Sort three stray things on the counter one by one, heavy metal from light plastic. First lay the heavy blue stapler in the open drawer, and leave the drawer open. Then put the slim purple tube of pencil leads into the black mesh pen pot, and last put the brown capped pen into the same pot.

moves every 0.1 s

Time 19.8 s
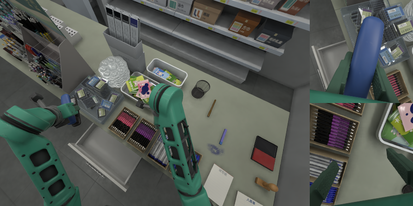C567 R503634286491599508495491600104e536601195 L406623289478587545590500544036e435619184

B506491543
B505492537
B504493531
B503494525
B502496520
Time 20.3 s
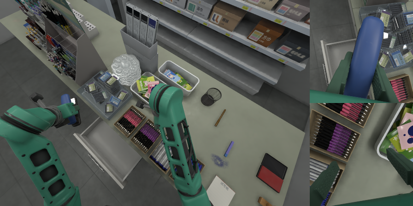C567 R503634286491599508495491600104e536601195 L406623289478587545590500544036e435619183

B502497514
B501498507
hold
hold
hold
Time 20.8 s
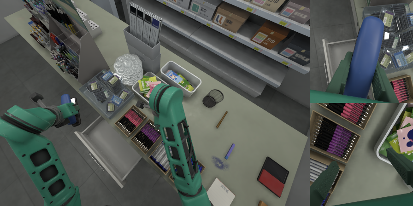C567 R503634286491599508495491600104e537601196 L406623289478587545590500544036e435619183

hold
hold
L494505497500497500500e502504498
L487511493500494500500
L477520488500491500500
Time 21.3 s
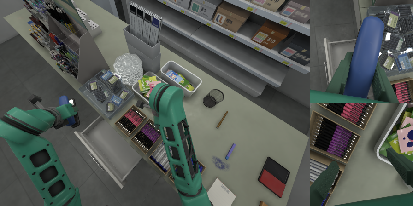C567 R503633286490599508495491600104e537601196 L403625288476587544587500549036e436619182

L470525484500488500500
L461535479500483500500
L457541477500481500500
L465551482500485500500
L478559488500491501500
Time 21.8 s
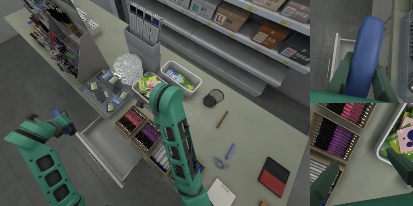C567 R503633286491599508495491600104e537601196 L385646278466587536572500569036e445621175

L490566494500495501500
L496568497
L498570499500499500500
L499568499
L500568500
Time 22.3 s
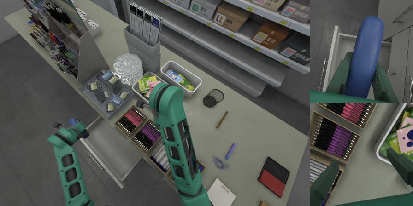C567 R503633286491599508495491599104e536601196 L383680277464587535570500572036e448622170

L500569500
L500568501
L501568500
L501568500
L501568500
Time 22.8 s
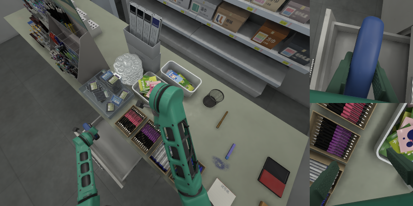C567 R503633286491599508495491599104e536601196 L383714277464587535569500572036e446626175

L501568501
L501569501500500500500
L501567501
L501563501
L501555500e484507533
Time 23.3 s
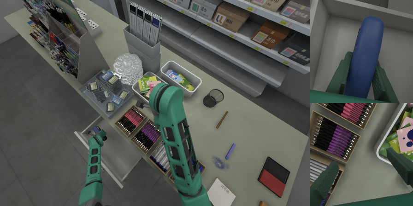C567 R503633286491599508495491599104e536601196 L383748277464587535569500572036e440633187

L501545500
L501531501
L501521501
L501510500
hold
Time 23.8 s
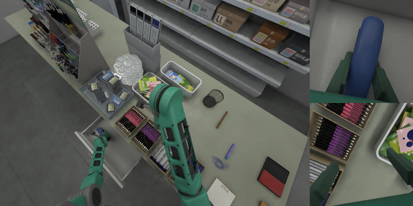C567 R503633286491599508495491599104e537601196 L383761277464587535569500572036e434636198

hold
hold
L499499501
L499501501
L500503500
L500505500
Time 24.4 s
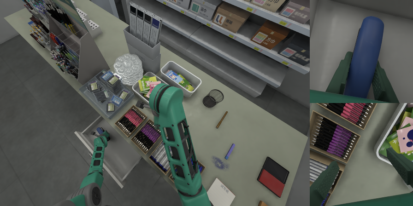C567 R503633286491599508495491600104e537601196 L383762277464587535569500572036e434636199

L500505500
L500505501
L500506500
L500506500
L500506500
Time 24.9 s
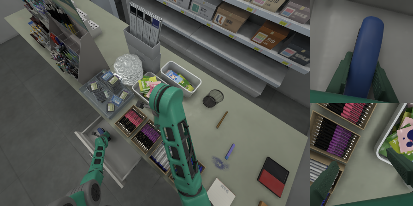C567 R503633286491599508495491600104e537601196 L383765277464587535570500572036e432636202

L500505500
L500499500
hold
hold
hold
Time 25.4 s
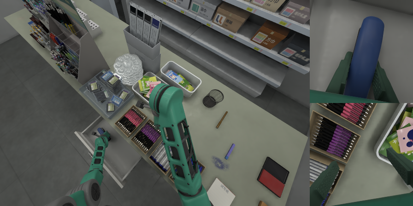C567 R503633286491599508495491600104e537601196 L383765277464587535569500572036e432636202

hold
hold
L500500500500500500520
hold
hold
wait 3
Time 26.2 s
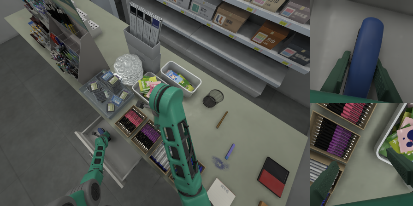C567 R503633286491599508495491600104e537601196 L383765277464587535570500572049e432636202

hold
hold
hold
hold
R505501498500504501460 L502493499
R511502495501508501460e504511491 L503484497
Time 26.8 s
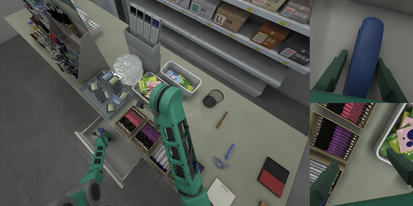C567 R503633286490599509497491600104e537601195 L383764277464587535570500572056e433636201

R519505490501513502460 L506473494
R525507486502518503500 L507464491
R533509484502523504500 L508452492
R538509481503527504460 L507443493
R542510480504530504460 L505439496
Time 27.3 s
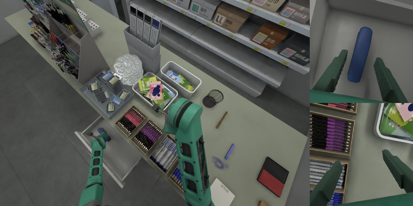C567 R517637280489598516530488595082e542610183 L387745274464587535570500572056e441632184

R542510479504530504460 L502440498
R543510480504530504460 L500446500
R544510480504530504466 L500456500
R544510480504531504500 L500470500
R545510479505531504500e496512465 L499480501e503497495
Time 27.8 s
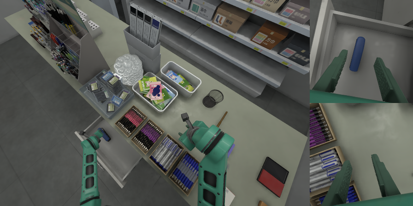C567 R539642270493596528574487565037e544616164 L387720273464587535570500572056e446626173

R545510479505531504500e492513468 L499490500e502499497
R545510479505530504500e490513471 Le501500499
R545510479505530503500e487510473 Le500499500
R546510479506531503500e484507474 L500500501e500498501
R546510479506531502500
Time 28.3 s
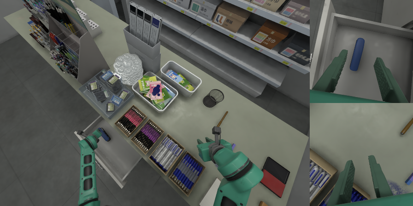C567 R562646260503592538598489517030e539620149 L387717273464587535570500572056e446624172

R546510478506530502500
R547510477507530502500
R547510477507530502500e477502490 Le500499500
R546510477507530501500
R544509479507528501500
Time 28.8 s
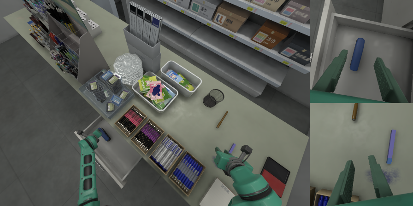C567 R585650249521588543594495465030e528620142 L387717273464587535570500572056e446623172

R539507481506525501500
R532506485505520500500
R523505489503514499500
R515503492502510499500
R508501496
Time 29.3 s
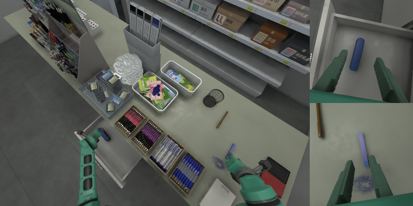C567 R599653242533585541578500437030e522620143 L387716273464587535569500572056e446623172

hold
R500501500500500500500
hold
hold
R500505501500500500490
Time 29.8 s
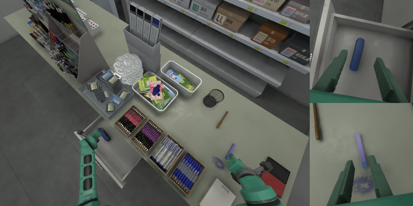C567 R600653242534585541577500436030e522620143 L387716273464587535569500572056e446623172

R501511501
R501519501
R501522501
R501522502
R501519502
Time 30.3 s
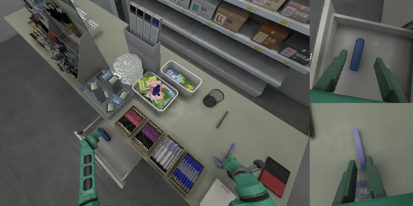C567 R600662242534585541577500436020e522621143 L387716273464587535569500572056e446623172

R501514502
R501510501
R501505500
hold
hold
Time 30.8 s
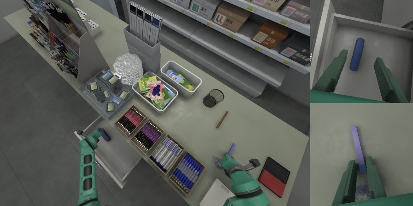C567 R601667243534585541577500436020e522621143 L387716273464587535569500572056e446623172

hold
R500500500500500500490
hold
hold
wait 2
R500500500500500500497
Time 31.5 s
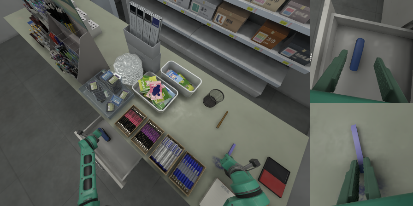C567 R601667243534585541577500436011e522621143 L387716273464587535569500572056e446623172

hold
hold
R500495500
R500487500
R500475502500501500500
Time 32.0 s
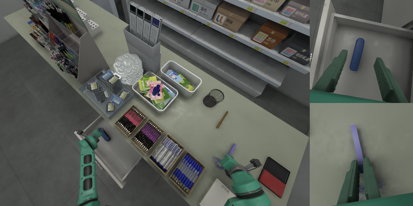C567 R601665243534585541577500436010e522621143 L387716273464587535569500572056e446623172

R499464504501502502500
R498453510503507504500
R498445519507513508500
R497441528510518511500
R497441534512522514500
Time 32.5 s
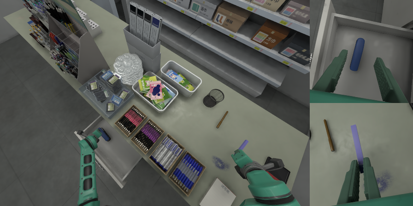C567 R600641250532585543565513425010e530623151 L387716273464587535570500572056e446623172

R496445536512525516500
R495452536512525517500
R495458537512525517500
R495465537511525517500
R495471537511525518500
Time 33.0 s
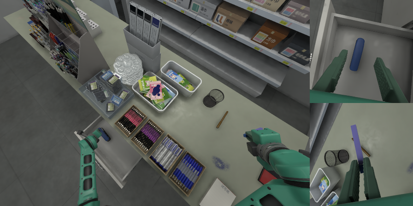C567 R597618268527584546520542412010e545624173 L387716273464587535570500572056e446623172

R495477536511525518500
R495484536511524518500
R495489536510525518500
R495495536510525519500
R495499536509525519500
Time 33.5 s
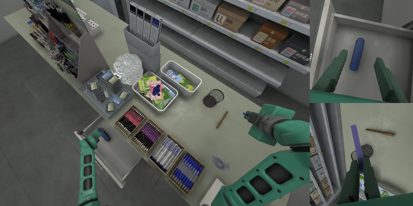C567 R594610286521584550467555423010e553621191 L387716273464587535570500572056e446623172

R495503536509524519500
R495504536509525519500
R496506536508525520500
R495507536508525520500
R495509536507525520500
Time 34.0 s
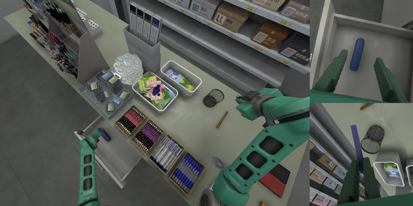C567 R592612304515583553423544454010e556620202 L387716273464587535570500572056e446623172

R495511536507525521500
R495512535506524521500
R495514534506524520500
R496513531505522519500
R496512527504519516500
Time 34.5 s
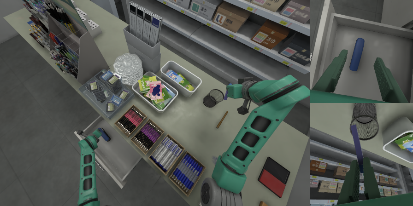C567 R589619321509583556401514494010e558618211 L387716273464587535569500572056e446623172

R497509521503514513500
R498507514502510509500
R499505508501506505500
hold
hold
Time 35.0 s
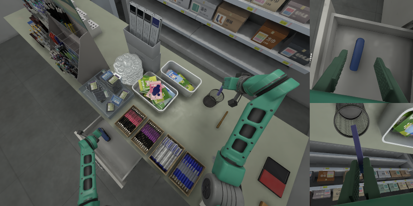C567 R587622328506582556401500510010e558617215 L387716273464587535569500572056e446623172

hold
R501507499
R501515498
R501526497501500500500
R501532496
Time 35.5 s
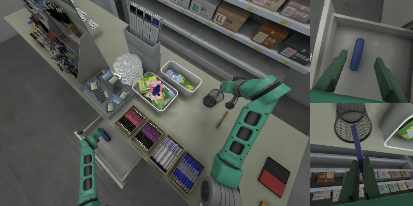C567 R588629327506582557401500510010e558619212 L387716273464587535569500572056e446623172

R501540495
R501539496
R500534497
R500526499
R500519500
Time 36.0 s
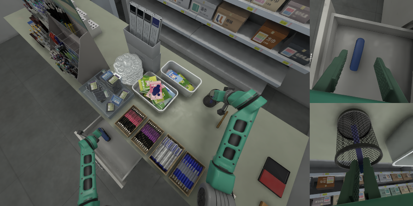C567 R588646326506582557401500510010e556624205 L387716273464587535569500572056e446623172

R501513500500500500509
R501507500
hold
hold
hold
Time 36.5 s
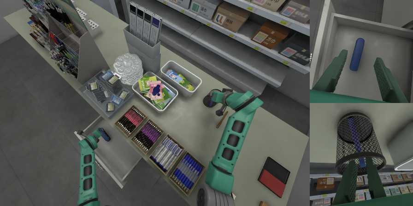C567 R588648326506582557401500510019e555625204 L387716273464587535569500572056e446623172

hold
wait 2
R499492498
R499483495
R499470492
R499464488500498498511
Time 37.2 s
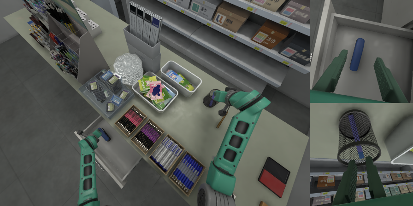C567 R588640323506582557401500510019e556625204 L387716273464587535569500572056e446623172

R500469484498490491500
R502483481497482484500
R502497481495477480500
R502505483495476479500
R503509485494476479500
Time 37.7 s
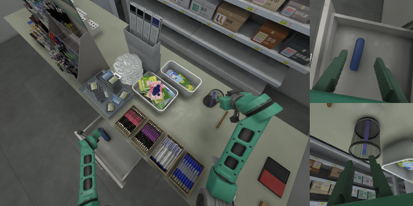C567 R589635315511582556407529477030e554625200 L387716273464587535569500572056e446623172

R503510485494476479500
R503509484493476479500
R502509484493476480500
R503510484493476480500
R503510484492476480500
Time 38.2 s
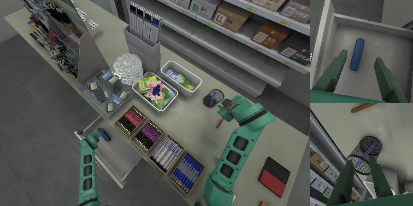C567 R591640307518583553440552439030e552628193 L387716273464587535569500572056e446623172

R503510483491475480500
R503509484491476481500
R503509484491475481500
R503510484490476481500
R502510484490475482500
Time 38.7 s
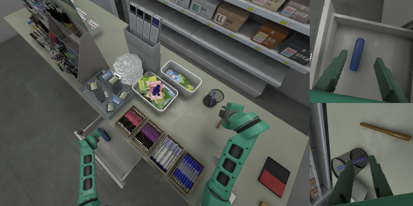C567 R592644299525583549490553416030e549629186 L387716273464587535569500572056e446623172

R502510484489475482500
R503509484489475482500
R503509484489475482500
R503509484488476483500
R503510483488476484500
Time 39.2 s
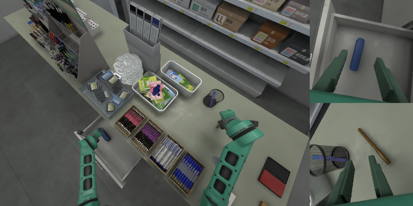C567 R594649291530584545541532414030e547630179 L387716273464587535569500572056e446623172

R502510484487476484500
R502509485488477485500
R502507487489479487500
R502506489491483490500
R501504492494488493500
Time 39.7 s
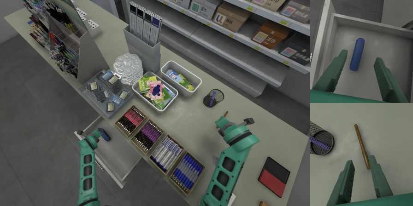C567 R595653284534585541573504432030e545630173 L387716273464587535569500572056e446623172

R501503495496492495500
R500502497
R500501499499499499500
hold
hold
hold
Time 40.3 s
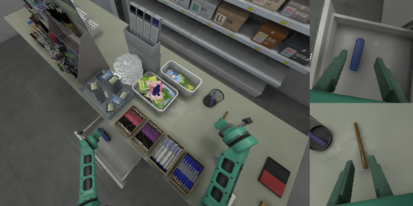C567 R595653283534585541576500435030e544630172 L387716273464587535569500572056e446623172

R501505501500500500491
R501511501
R502519501
R503522502499499501500
R503522502
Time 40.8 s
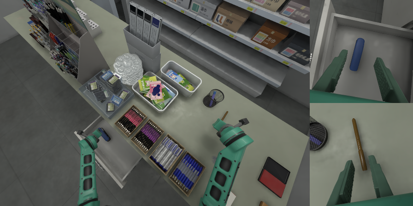C567 R596660283534585540577500436029e544630172 L387716273464587535569500572056e446623172

R502517503500500500500
R501514502
R500510501
R501506500
hold
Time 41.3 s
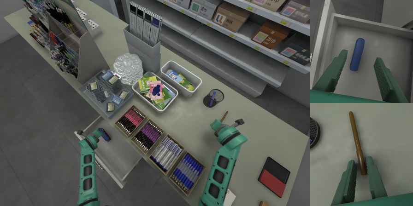C567 R596666284534585540577500436021e544631171 L387716273464587535569500572056e446623172

hold
hold
R499500500500500500489
hold
R500500500
hold
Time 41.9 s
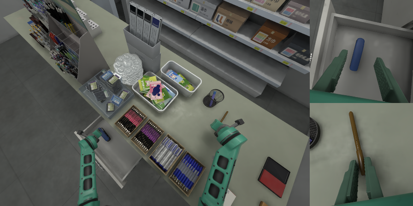C567 R596666284534585540577500436012e544631171 L387716273464587535569500572056e446623172

hold
R500500500500500500497
hold
hold
R500498500
R500492500
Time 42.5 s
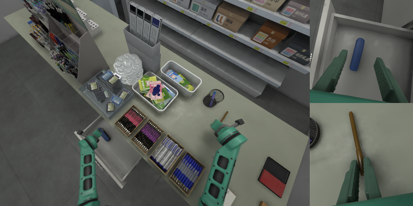C567 R596666284534585540577500436011e544631171 L387716273464587535569500572056e446623172

R500482500
R500469502501502501500
R499458504502504503500
R498446509506510506500
R497438513510517510500
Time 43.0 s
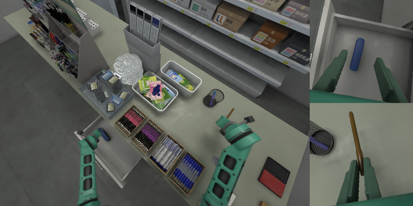C567 R596650286533585541572505431011e546629176 L387716273464587535569500572056e446623172

R497437517512522513500
R496441519513524515500
R495449520514525516500
R495456520514525516500
R495463520513525517500
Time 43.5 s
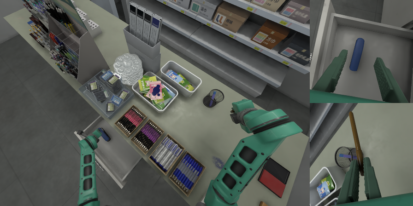C567 R594622295530583547534537414011e551624191 L387716273464587535569500572056e446623172

R495468520513524518500
R495475520512524518500
R495481519513524518500
R495488519512524519500
R495493519512523519500
